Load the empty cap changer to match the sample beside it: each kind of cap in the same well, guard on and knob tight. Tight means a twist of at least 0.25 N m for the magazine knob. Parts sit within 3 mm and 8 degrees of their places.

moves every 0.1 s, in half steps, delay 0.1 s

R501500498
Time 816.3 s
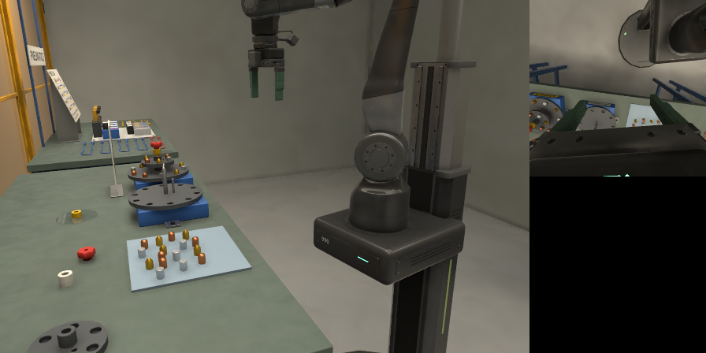C516 R501521535500600500556500417110e578443487

B504498496
B516494485
B531488471
B543483459
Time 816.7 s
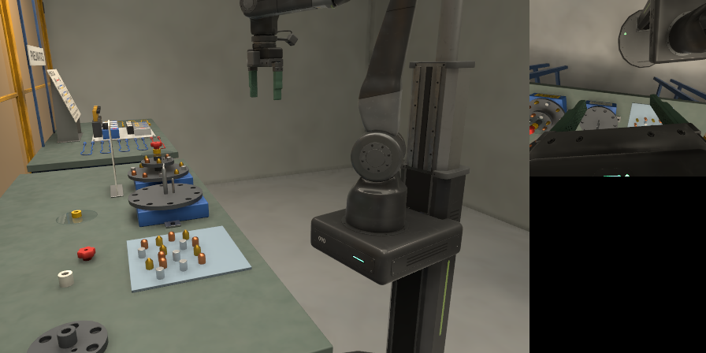C516 R497521537500600500552500415110e571443486

B550480452
B552479450
B549480453
B540484461
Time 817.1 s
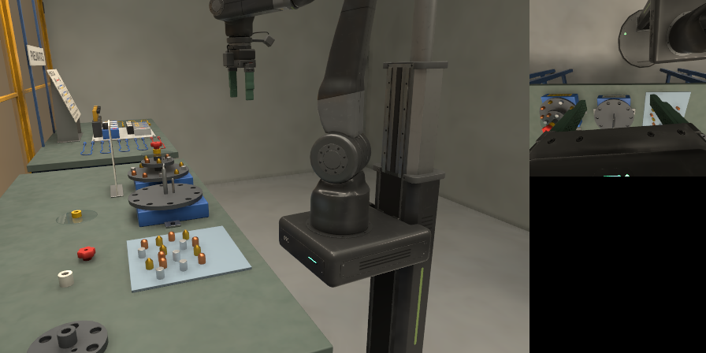C516 R479522544500600500539500408110e547443484

B528489473
B513495487
hold
hold
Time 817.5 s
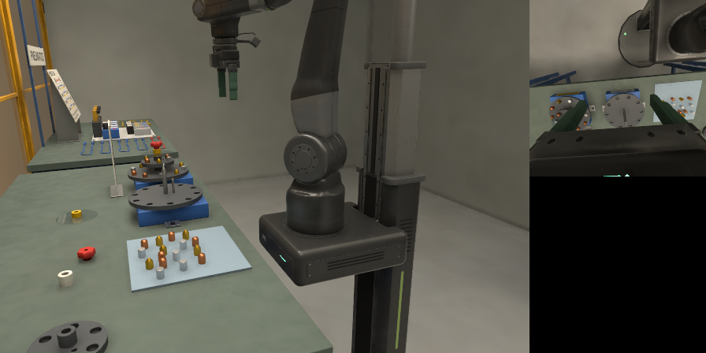C516 R474522548500600500535500406110e538443484

hold
hold
hold
hold
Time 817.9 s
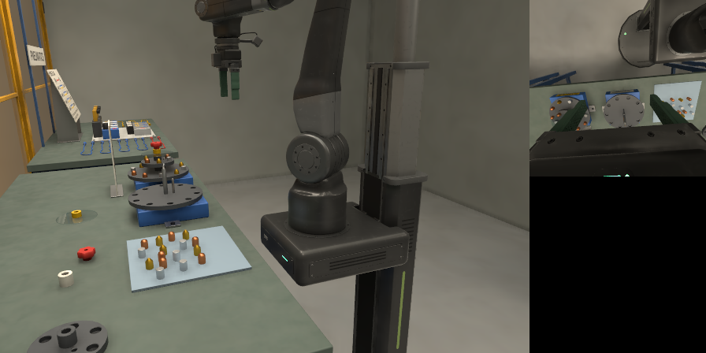C516 R475522548500600500535500406110e538443484

hold
R489502487
R476506474
R458512450
R445518431
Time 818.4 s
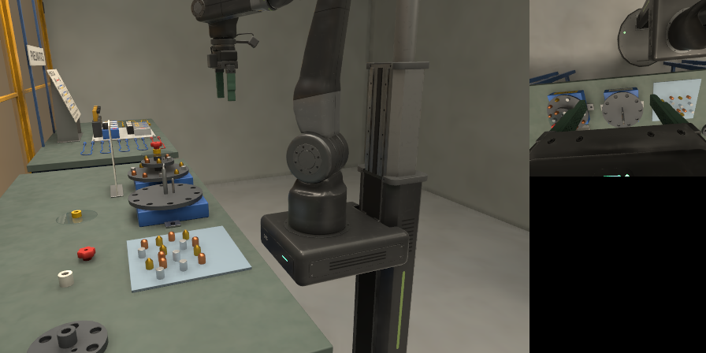C516 R470523542500600500535500406110e538443484

R441520415
R441522405
R446522399
R454522396
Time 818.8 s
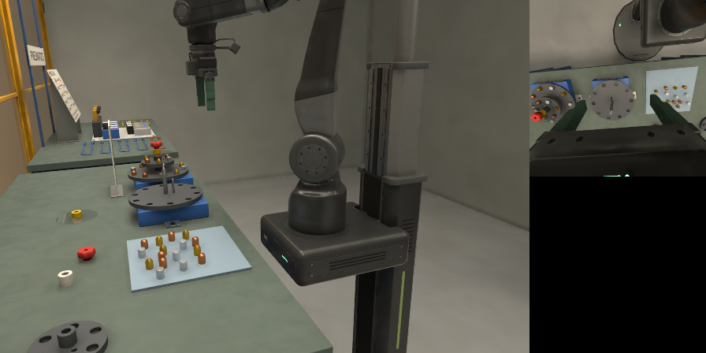C516 R457527523500600501535500406110e538443487

R462522393
R471522391
R479522390
R487522389
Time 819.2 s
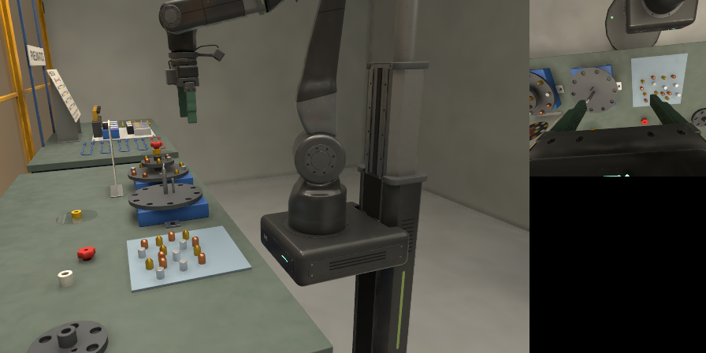C516 R451532501500600501535501406110e537443489

R495522387
R501522388
R509520392
R514518401
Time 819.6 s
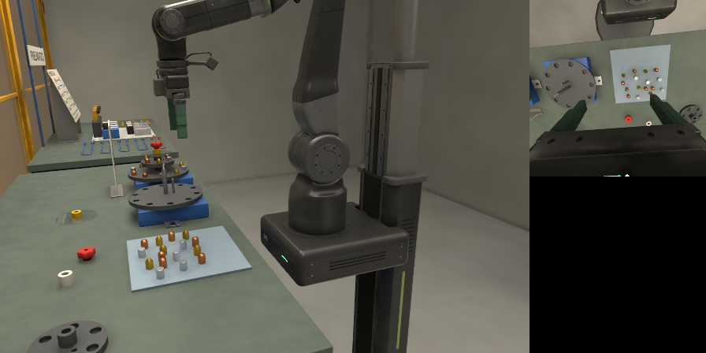C516 R451537477500600501535501406110e535443490

R514514427
R512510453
R508504479
hold
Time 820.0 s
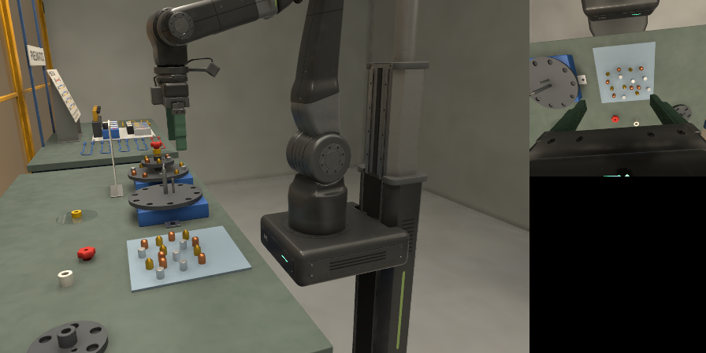C516 R453539466500600501535501406110e534443490

R500500500
hold
R500502500500500500460
R496514504500500500460
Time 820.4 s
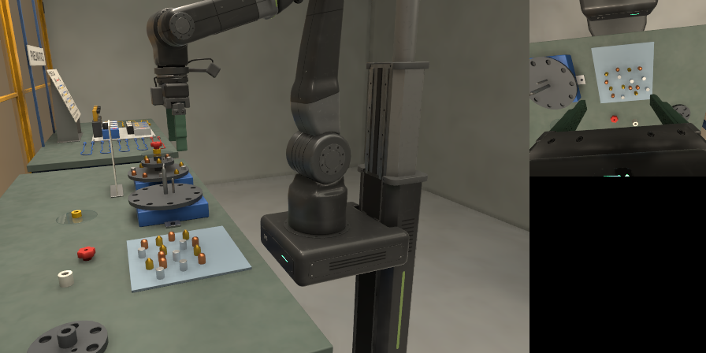C516 R453539466500600500535500406110e534443490

R491530507500500500460
R483558515
R478582520
R474598526500500500460
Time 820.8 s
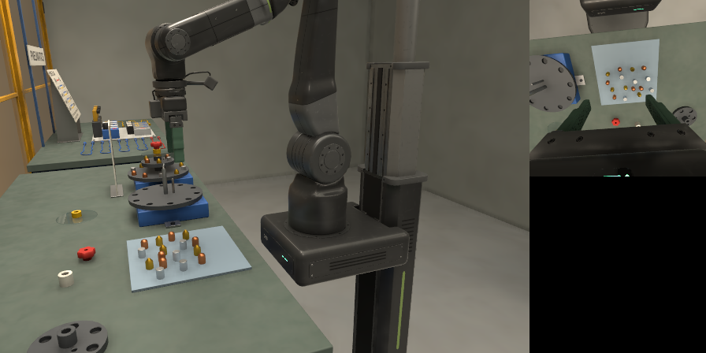C516 R450551469500600500535500406074e526443486

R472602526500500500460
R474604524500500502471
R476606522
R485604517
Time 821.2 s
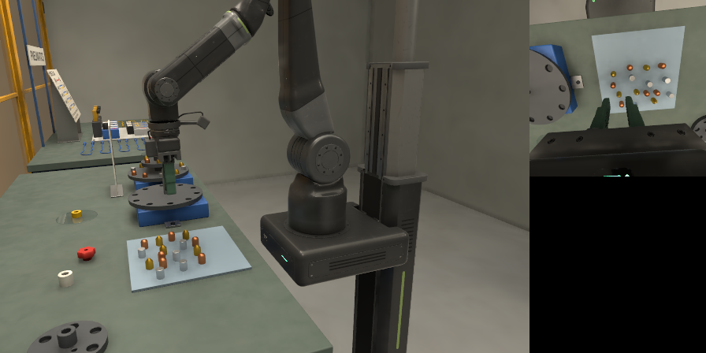C516 R444574474500600500535500406026e506446479

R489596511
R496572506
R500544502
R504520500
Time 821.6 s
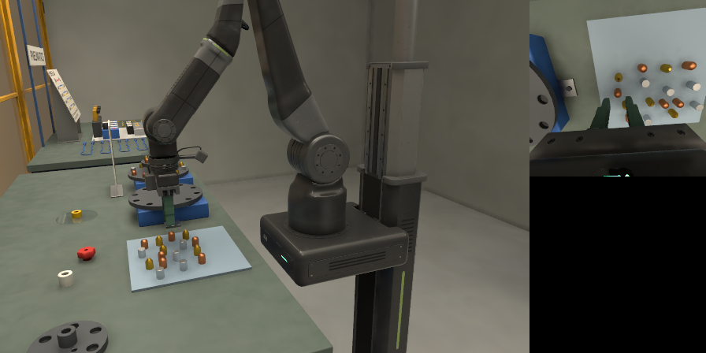C516 R442590475500600500535500406026e490452475

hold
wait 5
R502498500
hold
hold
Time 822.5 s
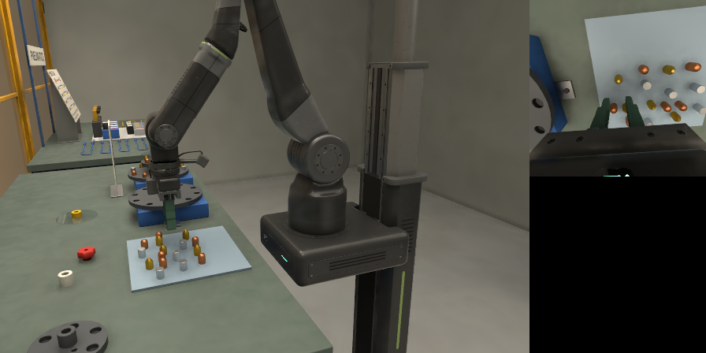C516 R443590475500600500535500406026e490452474

hold
R498498500500492500500
R494498500500484500500
R492500499500474500500
R494500502500464500500
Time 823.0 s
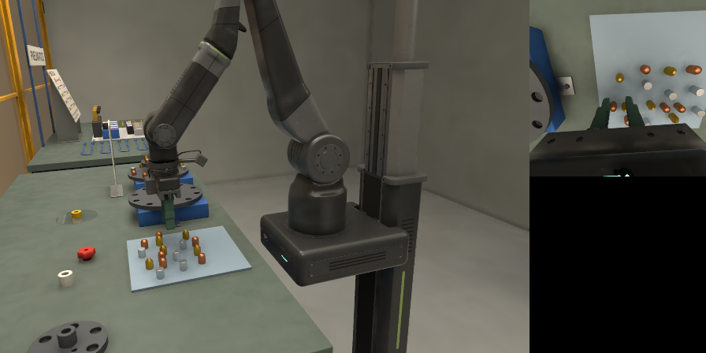C516 R441590475500600500545500411026e489452474

R494500502500462500500
R492500501500462500500
R492500499500462500500
R492500499500462500500
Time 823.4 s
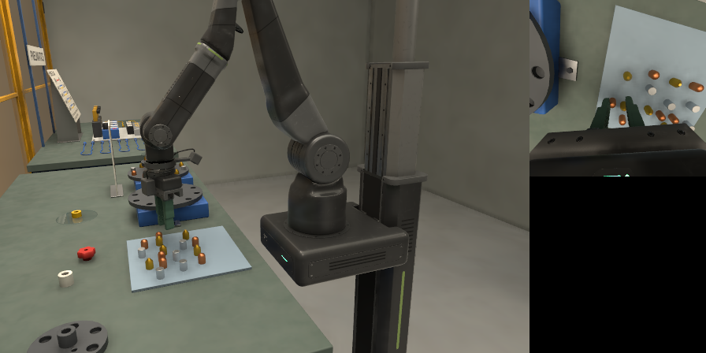C516 R440590475500600500568500427026e488453474

R492500501500462500500
R492500501500462500500
R492500499500464500500
R492500499500464502500
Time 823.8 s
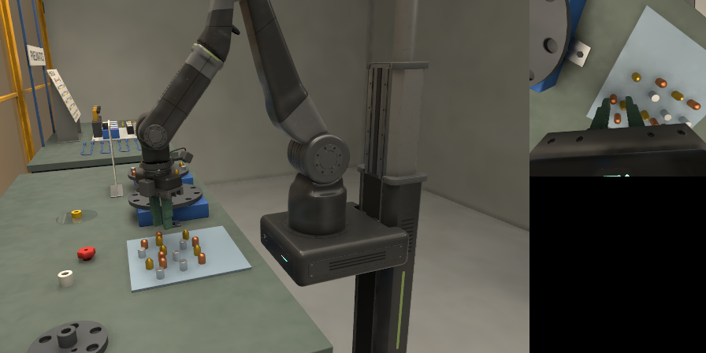C516 R438591475500600500586500449026e487454474

R494500502500462502500
R494502502500462500500
R494504502500462500500
R494506500500464500500
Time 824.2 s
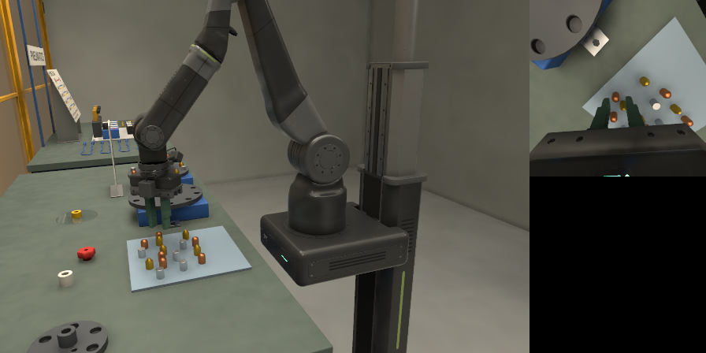C516 R436591475500600500597500475026e485454474

R498514500500470500500
R498520500500478500500
R500522500500488500500
R502520500
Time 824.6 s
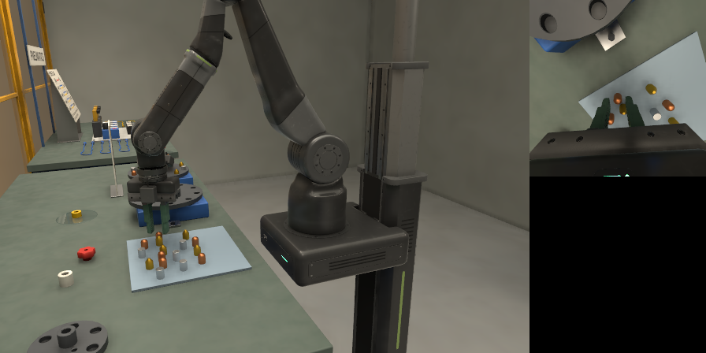C516 R435595475500600500600500492026e481456473

R502512500
hold
hold
R502500502500500502482
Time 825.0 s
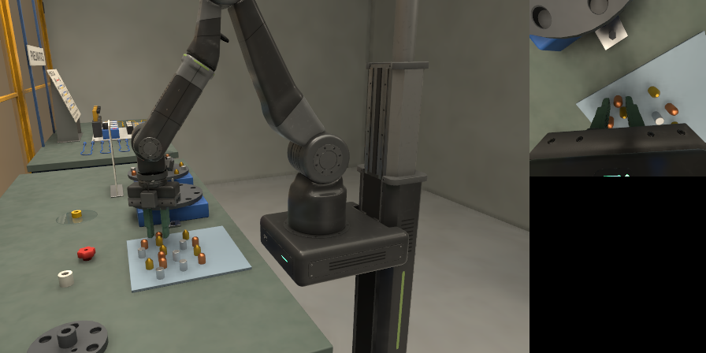C516 R435597475500600500600500492026e480457472

hold
R502500500500500500500
hold
R502496500
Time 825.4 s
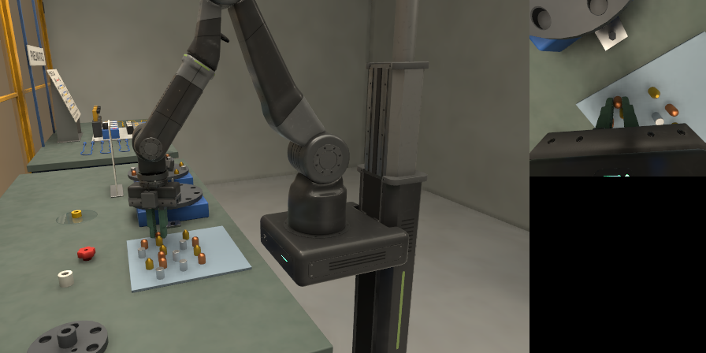C516 R435597475500600500600500492015e480457472

R502484500
R500468502
R493446511
R482434527
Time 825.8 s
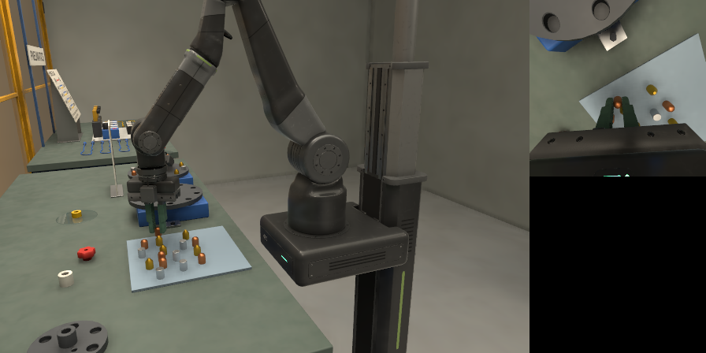C516 R434591476500600500600500492015e485454475

R464440553
R450456578
R446470594
R450476600
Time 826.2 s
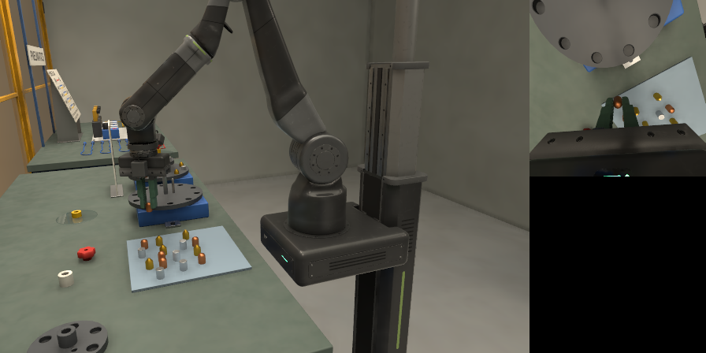C516 R425580491500600499600500492015e486453483

R460482605
R469486608
R479488611
R489490613
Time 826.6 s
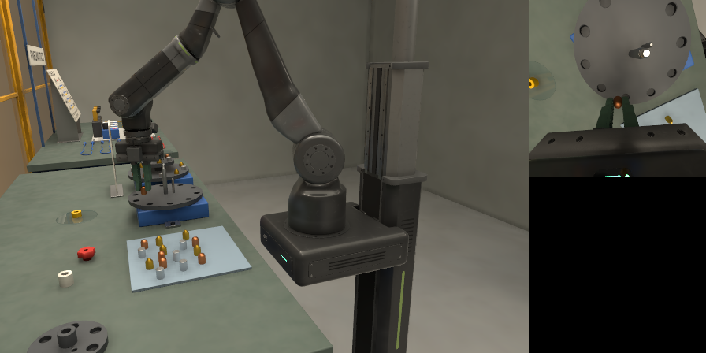C516 R417577514500600499600500492015e481455493

R499492614
R509494611
R516498606
R521502594
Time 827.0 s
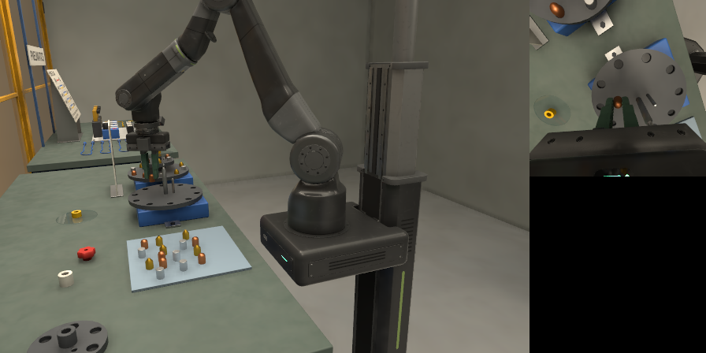C516 R418576538500600499600500492015e479457504

R517512564
R512518531
R505512508
hold
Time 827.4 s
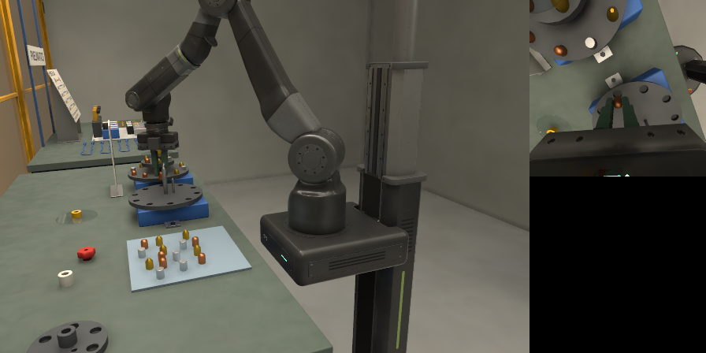C516 R420579547500600500600500492015e478459508

hold
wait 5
R502508498
R500518498
R500524498
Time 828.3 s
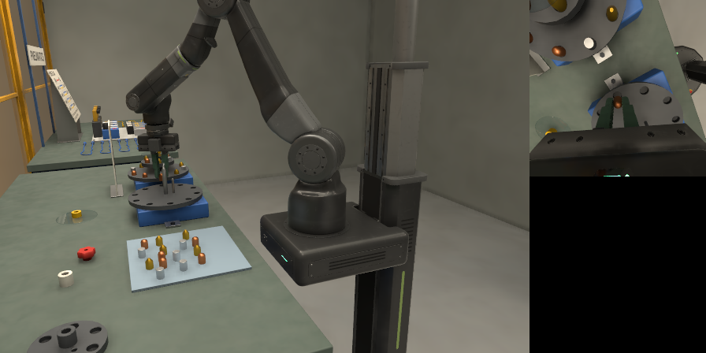C516 R420581547500600500600500492015e477460509

R502522498
R504518498
R502514498500500500514
R502508498500500500510
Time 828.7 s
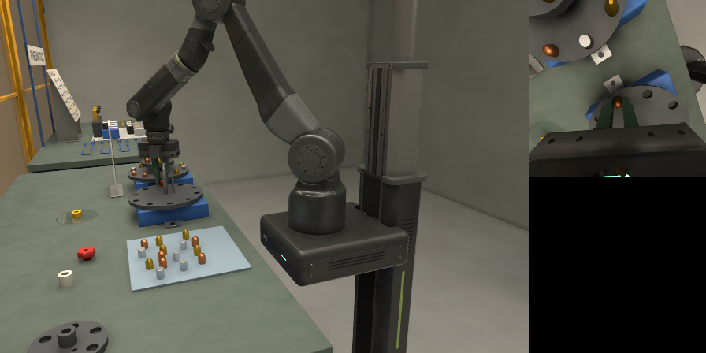C516 R420586547500600500600500492015e474462510

hold
hold
R502496500
R502484500
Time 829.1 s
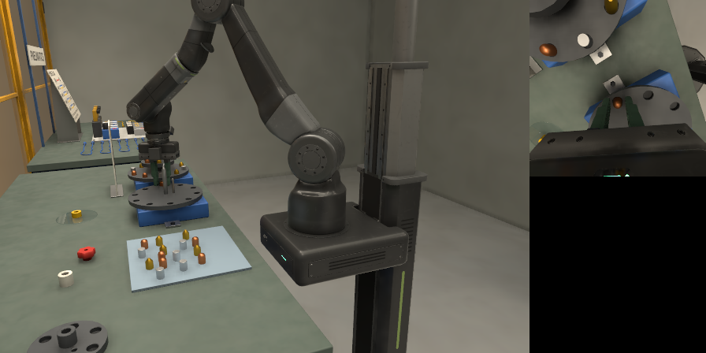C516 R420586547500600500600500492025e474462510

R502468498
R511446493500502500500
R521434488500508500500
R544444473500520500504
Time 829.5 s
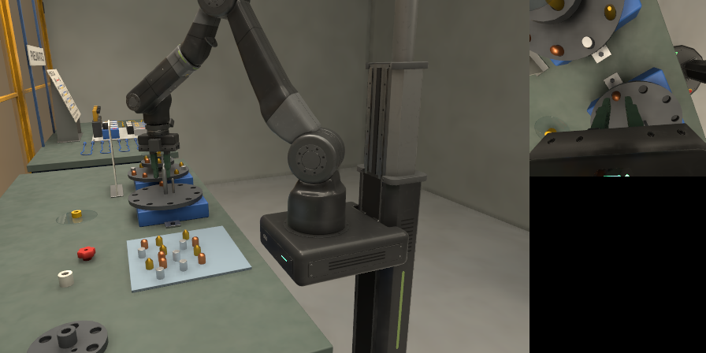C516 R422576546500600500599500489025e481457507

R566466457500530500500
R577486444500536500500
R575498438500538500500
R570506431500538500500
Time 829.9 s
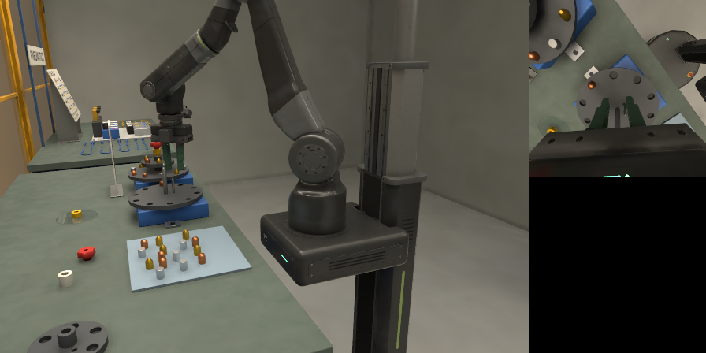C516 R437572535500600500594500465029e494450500

R564512427500538500500
R557514420500540500500
R549516418500540498503
R539518413500538498500
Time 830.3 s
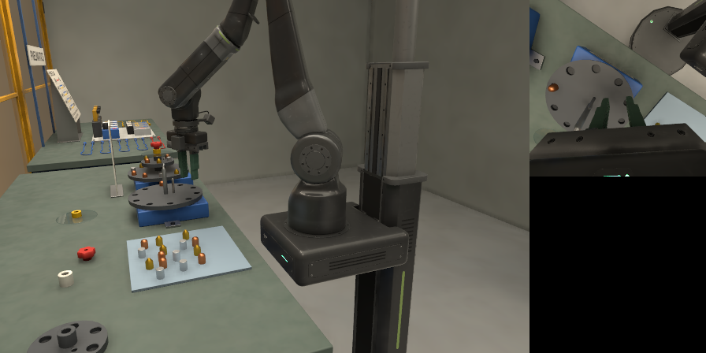C516 R449575519500600501580501440029e504446493

R529520410498538500500
R521520407498540500495
R513522407498540500500
R503522406498538500500
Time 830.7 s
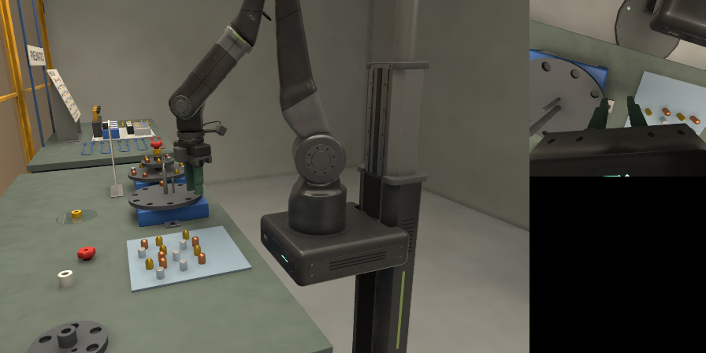C516 R454580500500600501559501419032e506446487

R495524405498538500504
R489530407498534500515
R485534415500528500500
R488534443500516500500
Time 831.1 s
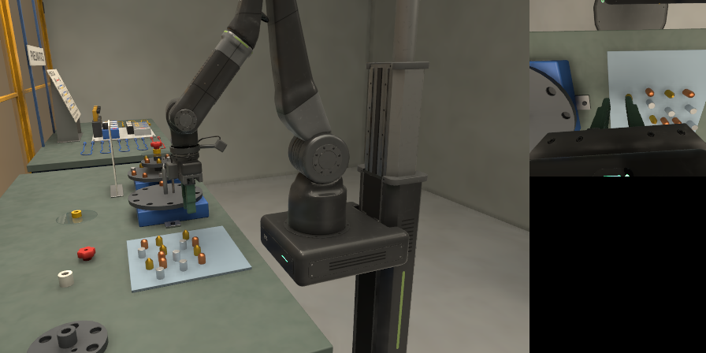C516 R452586481500600501537501407026e500448478

R492532471498506502500
R497520492498502502503
R498506498498500500485
hold
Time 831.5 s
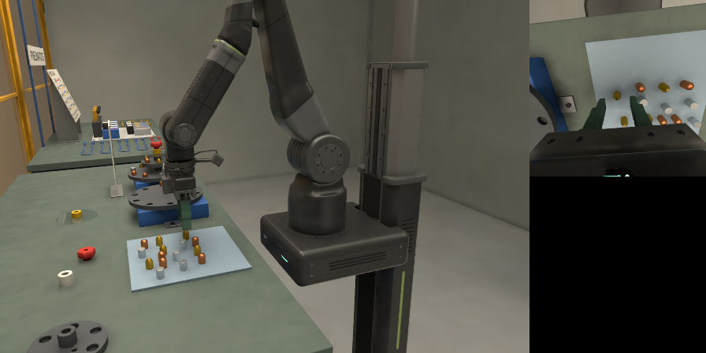C516 R451590477500600500535500406041e495450475

hold
hold
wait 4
R500500502
hold
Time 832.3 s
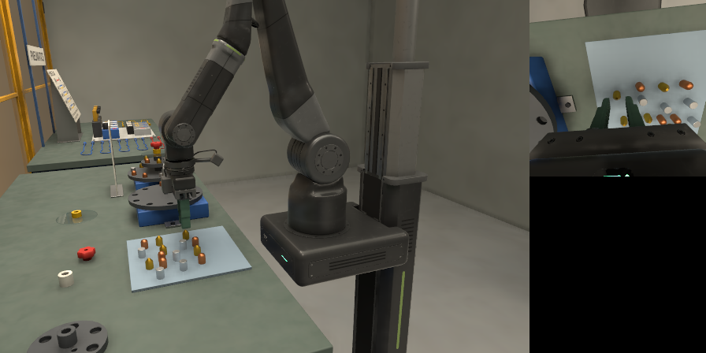C516 R451590477500600500535500406026e495450475

hold
hold
R502512502
R502526502
R502532502
